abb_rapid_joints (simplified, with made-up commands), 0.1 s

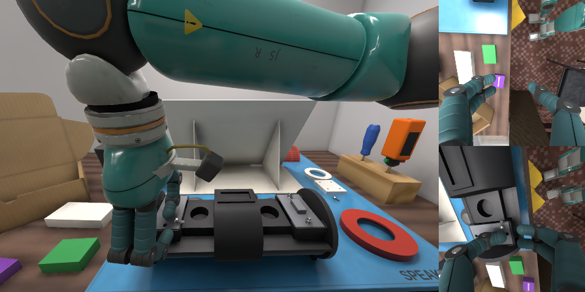R joints 81 23 -69 105 -113 98 111, 376 35 905, 17 -4 -98, -95 26 -18, 15, tips 0 -17 130, 12 15 130, -12 15 130. L joints 84 82 -71 126 -83 84 -127, 359 260 985, 0 0 -100, -99 15 0, 53, tips 0 36 146, 12 -35 146, -12 -34 147. Torso joints 485. Base. Head -9 19. Camera 200 -15 1085, 93 -15 -32, -16 -99 0
T_ROB_R: MoveAbsJ [81.0,22.9,-69.4,105.4,-113.0,98.3,110.5], v10, fine, tool0;
T_ROB_R: g_MoveTo 14.7;
T_ROB_R: Set_thumb [0.0,-16.6,129.8];
T_ROB_R: Set_index [11.5,15.3,130.5];
T_ROB_R: Set_middle [-11.5,15.2,130.1];
T_ROB_L: MoveAbsJ [83.7,82.1,-71.2,125.7,-82.5,83.8,-126.8], v10, fine, tool0;
T_ROB_L: g_MoveTo 53.0;
T_ROB_L: Set_thumb [0.0,35.6,145.5];
T_ROB_L: Set_index [11.5,-34.6,146.3];
T_ROB_L: Set_middle [-11.5,-34.4,146.8];
Set_torso [485.3];
Set_base [0.0,0.0,0.0];
Set_head [-9.4,18.8];

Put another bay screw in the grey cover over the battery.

T_ROB_R: MoveAbsJ [80.0,23.4,-67.3,103.5,-111.0,98.5,113.7], v100, fine, tool0;
T_ROB_R: g_MoveTo 14.9;
T_ROB_R: Set_thumb [0.0,-17.4,129.8];
T_ROB_R: Set_index [11.5,14.8,130.9];
T_ROB_R: Set_middle [-11.5,14.9,130.0];
T_ROB_L: g_MoveTo 53.3;
T_ROB_L: Set_thumb [0.0,35.3,145.6];
T_ROB_L: Set_index [11.5,-34.0,146.4];
T_ROB_L: Set_middle [-11.5,-34.3,146.8];
